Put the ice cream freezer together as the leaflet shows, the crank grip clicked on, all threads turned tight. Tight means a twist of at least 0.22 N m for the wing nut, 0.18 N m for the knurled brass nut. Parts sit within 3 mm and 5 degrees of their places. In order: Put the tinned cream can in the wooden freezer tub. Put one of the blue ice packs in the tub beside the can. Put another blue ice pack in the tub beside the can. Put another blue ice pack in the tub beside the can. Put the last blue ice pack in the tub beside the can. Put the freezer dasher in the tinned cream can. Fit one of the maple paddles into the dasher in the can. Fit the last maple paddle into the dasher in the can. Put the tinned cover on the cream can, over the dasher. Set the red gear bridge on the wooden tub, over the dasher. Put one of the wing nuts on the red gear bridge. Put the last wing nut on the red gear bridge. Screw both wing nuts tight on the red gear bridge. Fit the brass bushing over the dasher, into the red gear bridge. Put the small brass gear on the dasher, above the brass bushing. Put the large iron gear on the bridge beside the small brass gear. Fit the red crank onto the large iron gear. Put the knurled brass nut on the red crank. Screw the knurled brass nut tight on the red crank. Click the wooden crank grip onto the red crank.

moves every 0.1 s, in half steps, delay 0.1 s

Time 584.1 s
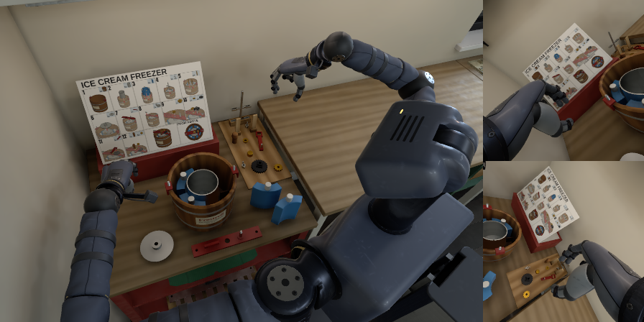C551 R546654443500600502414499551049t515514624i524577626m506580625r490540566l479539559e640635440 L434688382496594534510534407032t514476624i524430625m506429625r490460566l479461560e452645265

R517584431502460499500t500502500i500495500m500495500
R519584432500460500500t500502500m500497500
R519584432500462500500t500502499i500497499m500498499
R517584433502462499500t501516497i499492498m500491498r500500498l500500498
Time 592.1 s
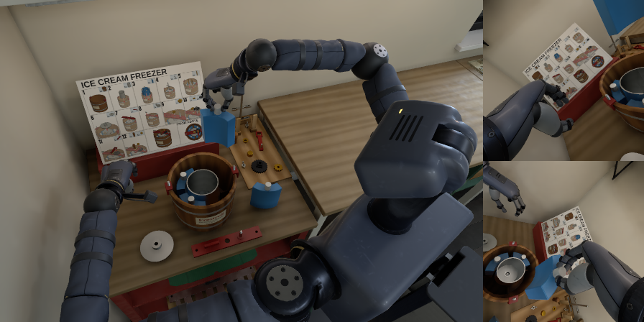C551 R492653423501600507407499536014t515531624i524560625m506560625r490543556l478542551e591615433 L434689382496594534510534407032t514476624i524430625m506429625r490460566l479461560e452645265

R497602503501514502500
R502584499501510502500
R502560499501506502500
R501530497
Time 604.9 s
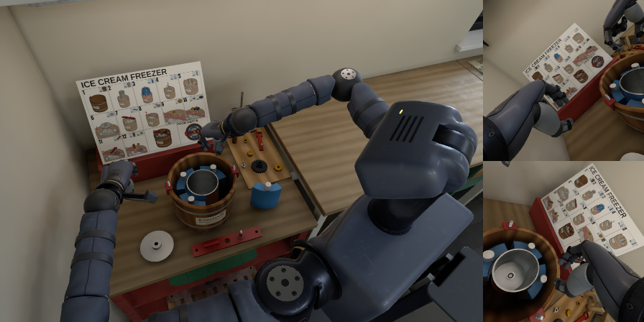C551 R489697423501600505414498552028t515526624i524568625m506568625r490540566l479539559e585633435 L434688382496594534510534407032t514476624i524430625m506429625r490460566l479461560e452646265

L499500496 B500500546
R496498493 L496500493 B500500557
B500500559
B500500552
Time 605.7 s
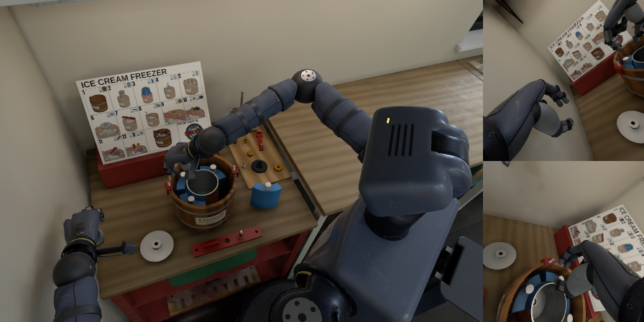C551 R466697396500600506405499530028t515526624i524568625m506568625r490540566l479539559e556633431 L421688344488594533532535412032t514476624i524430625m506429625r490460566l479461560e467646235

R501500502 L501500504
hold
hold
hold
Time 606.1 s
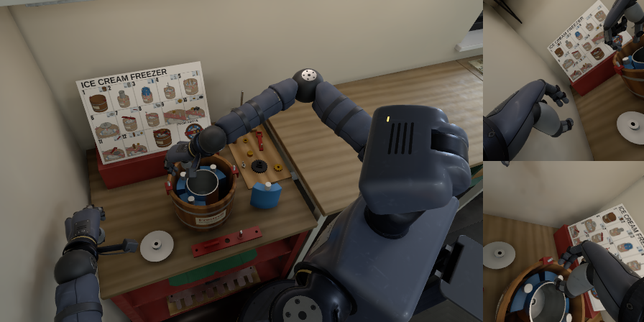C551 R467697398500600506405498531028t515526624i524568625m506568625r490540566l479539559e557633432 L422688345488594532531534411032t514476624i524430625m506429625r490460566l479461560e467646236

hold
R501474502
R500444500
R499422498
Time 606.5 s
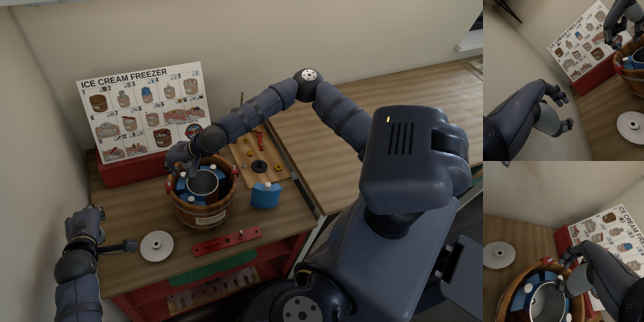C551 R467695398500600505405499531028t515526624i524568625m506568625r490540566l479539559e557632432 L422688345488594532531534411032t514476624i524430625m506429625r490460566l479461560e467646236

R501412497
R502408499
R501412502
R501426502
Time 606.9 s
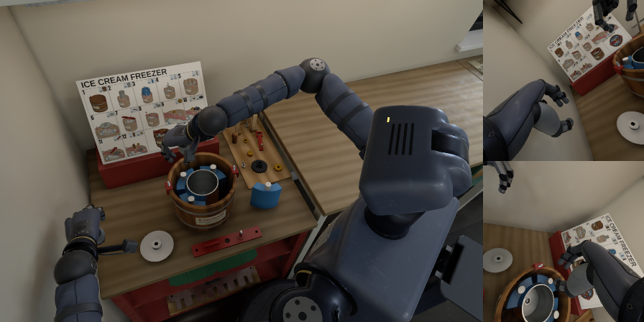C551 R467677397500600506405498531028t515526624i524568625m506568625r490540566l479539559e559623431 L422688345488594532531534411032t514476624i524430625m506429625r490460566l479461560e467646236

R500442500
R499466498
hold
hold
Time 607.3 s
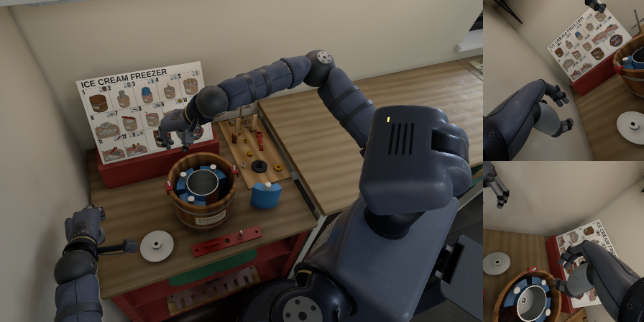C551 R466664397500600506405498531028t515526624i524568625m506568625r490540566l479539559e559617430 L422688345488594532531534411032t514476624i524430625m506429625r490460566l479461560e467646236

hold
hold
R502500499
R503502497498500501500
R502506489490500501500
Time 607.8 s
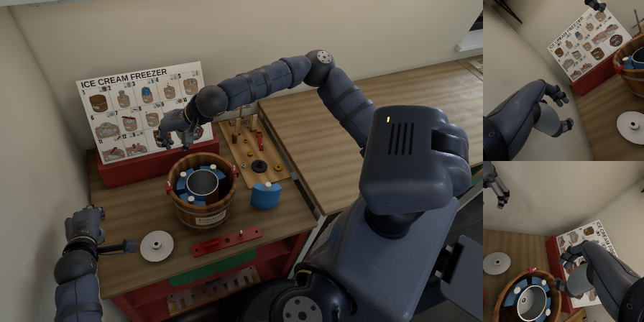C551 R467665397500600505405498531028t515526624i524568625m506568625r490540566l479539559e559617430 L422688345488594532531534411032t514476624i524430625m506429625r490460566l479461560e467646236

R505510477479502501500e504510507
R507512466468504500500e508512510
R511514452458506500500e509520514
R516512440445508500500e513530519
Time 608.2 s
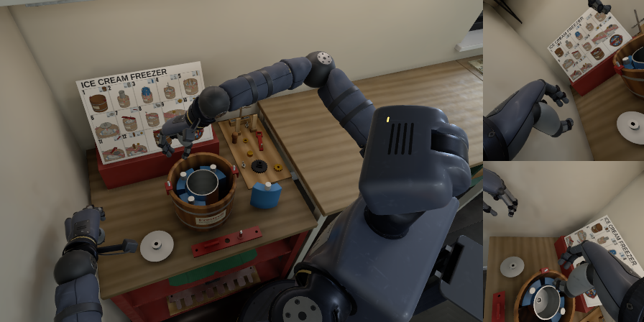C551 R468667391500599487405504532028t515526624i524568625m506568625r490540566l479539559e560619431 L422688345488594532531534411032t514476624i524430625m506429625r490460566l479461560e467646236

R519504430434512499500e515534520
R519494426425516496500e521544525
R523480425417518492500e523546524
R526464428408522489500e527548525
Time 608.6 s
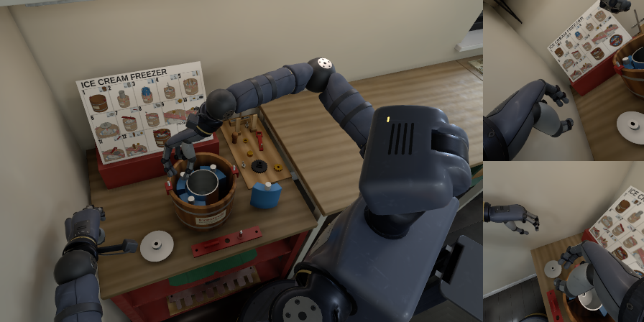C551 R471666373497581441409523535028t515526624i524568625m506568625r490540566l479539559e564627435 L422688345488594532531534411032t514476624i524430625m506429625r490460566l479461560e467646236

R527446436399526483500e532554525
R525430454391530478500e539562527
R522416478385532471500e542562526
R520410504380532464500e550560523
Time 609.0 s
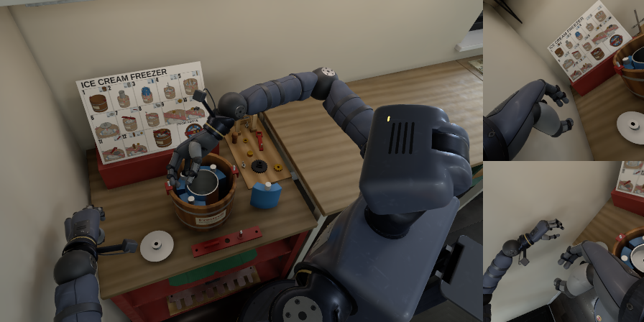C551 R476651360487519403421558522028t515526624i524568625m506568625r490540566l479539559e570638441 L422688345488594533531535412032t514476624i524430625m506429625r490460566l479461560e467645236

R515412531377534459500e556564521
R510418560373534454500e558564516
R509438588371532449500e561562513
R507460609370530447500
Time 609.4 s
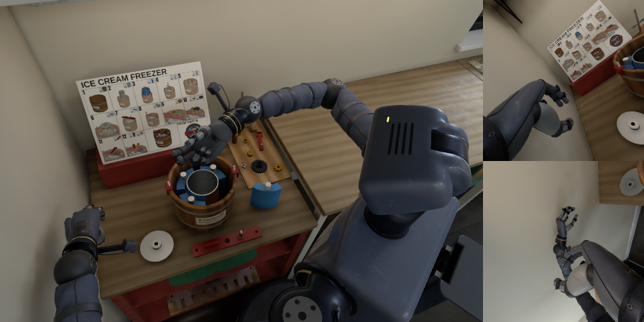C551 R478630370456444430444578472028t515526624i524568625m506568625r490540566l479539559e582650445 L422688345488594532531534411032t514476624i524430625m506429625r490460566l479461560e467645235

R508488624370528445500
R512518629371528442500
R521548626373528442500
R530572614375528443500
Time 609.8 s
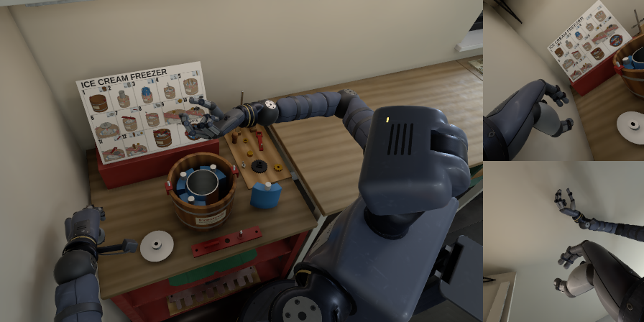C551 R479631403418445516459536416028t515526624i524568625m506568625r490540566l479539559e600662447 L422688345488594532531534411032t514476624i524430625m506429625r490460566l479461560e467646236

R540594599378528446500e571538491
R550610580385530446500e568534488
R562620557391530446500
R571622535398530448500
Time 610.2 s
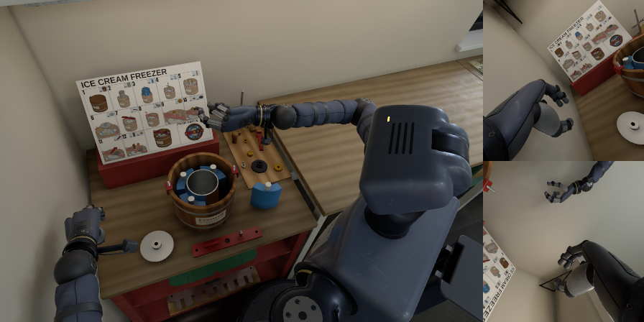C551 R488653421416505554446485417028t515526624i524568625m506568625r490540566l479539559e612668445 L422688345488594532531534411032t514476624i524430625m506429625r490460566l479461560e467645236

R580616517405532450500
R585608501416532450500e553504488
R588598487425532452500e549504488
R589588476432530453500e545496489
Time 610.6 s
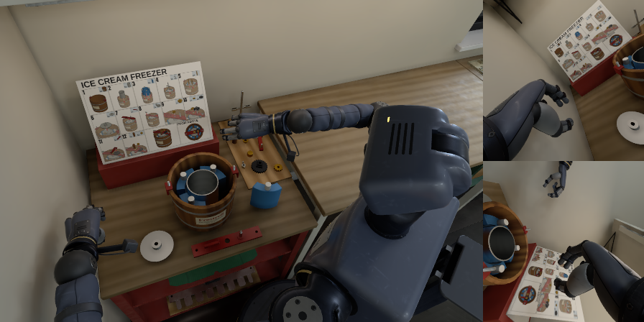C551 R507681423443568545420464453028t515526624i524568625m506568625r490540566l479539559e625669443 L422688345488594532531534411032t514476624i524430625m506429625r490460566l479461560e467646236

R587574471440528455500e539492491
R582560468450526458500e531492492
R574548469460522463500e525490494
R564538472468520467500e522490497
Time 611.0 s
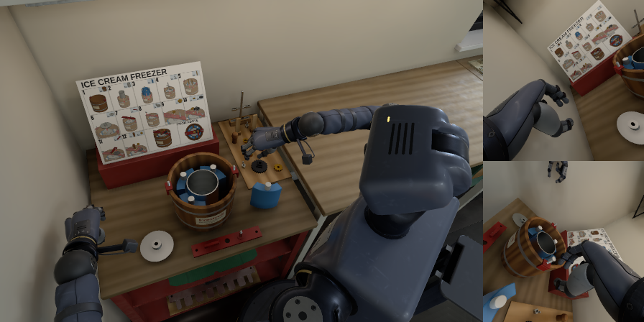C551 R529698415479597516403481486028t515526624i524568625m506568625r490540566l479539559e636667440 L422688345488594532531534411032t514476624i524430625m506429625r490460566l479461560e467646236

R555528475474516473500e520494496
R544520479480512479500
R531514485487508486500
R516506492493504492500
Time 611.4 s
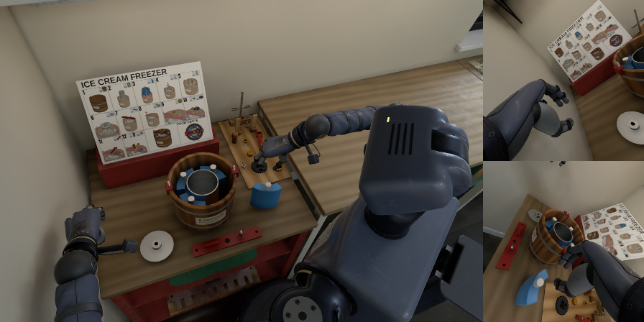C551 R539703410495600502400495497028t515526624i524568625m506568625r490540566l479539559e639666440 L422688345488594532531534411032t514476624i524430625m506429625r490460566l479461560e467646236

hold
R500500500499500498500
hold
hold
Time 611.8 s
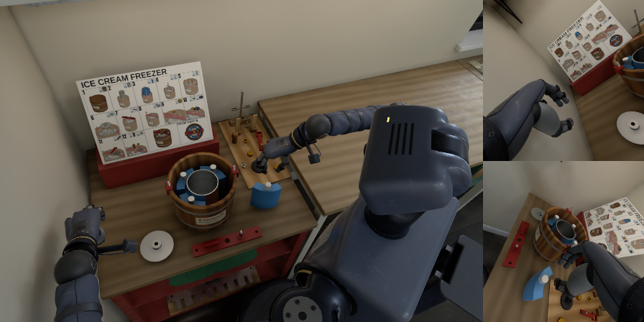C551 R540703409498600500400498499028t515526624i524568625m506568625r490540566l479539559e640665440 L422688345488594532531534411032t514476624i524430625m506429625r490460566l479461560e467646236

R500520500t500497500i500502500m500503500
R500540500
R500548500
R498540501
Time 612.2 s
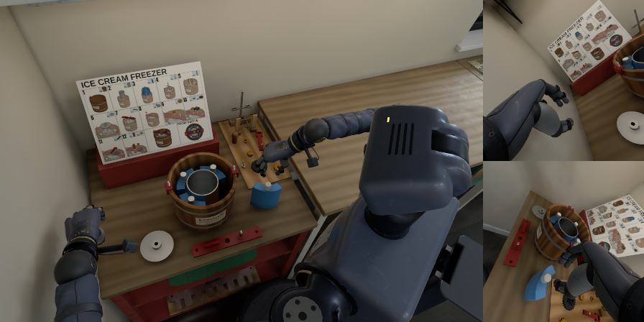C551 R540710409498600500400498498033t515523624i524570625m506570625r490540566l479539559e640667439 L422688345488594532531534411032t514476624i524430625m506429625r490460566l479461560e467646236

R500524500
hold
hold
hold
R501518502
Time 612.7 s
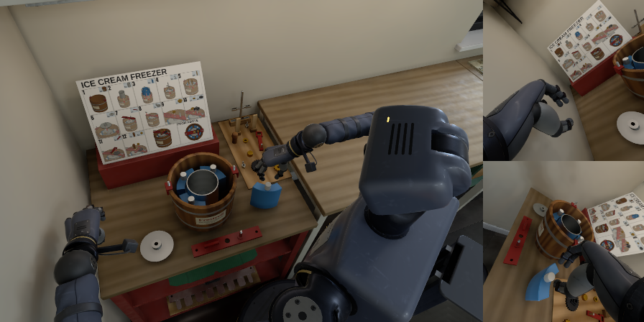C551 R540713409498600500400498499033t515523624i524570625m506571625r490540566l479539559e641668438 L422688345488594532531534411032t514476624i524430625m506429625r490460566l479461560e467646236

R503536503500502500500
R503542501
R503540501
R500538500
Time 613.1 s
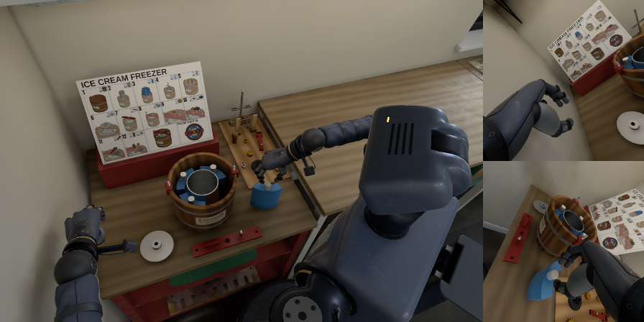C551 R540719410498600500400498499033t515523624i524570625m506571625r490540566l479539559e641670437 L422688345488594532531534411032t514476624i524430625m506429625r490460566l479461560e467646236

R500532500
R500518500
R500506500
hold
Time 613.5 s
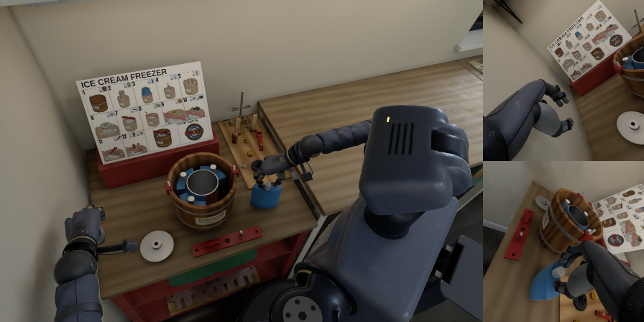C551 R540725410498600500400498499033t515523624i524570625m506571625r490540566l479539559e642673436 L422688345488594532531534411032t514476624i524430625m506429625r490460566l479461560e467646236

Rt500503500i500497500m500497500
Rt500504500i500496500m500496500
Ri500496500
Rt500504500i500496500m500496500
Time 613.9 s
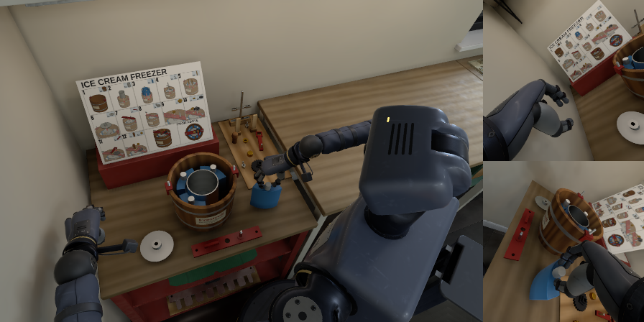C551 R540726410498600500400498499027t515525624i524567625m506568625r490540566l479539559e642673436 L422688345488594532531534411032t514476624i524430625m506429625r490460566l479461560e467646236

Ri500496500m500496500
Rt500503500i500496500m500496500
Rt500503500i500496500m500496500
Rt500503500i499495500m500496500
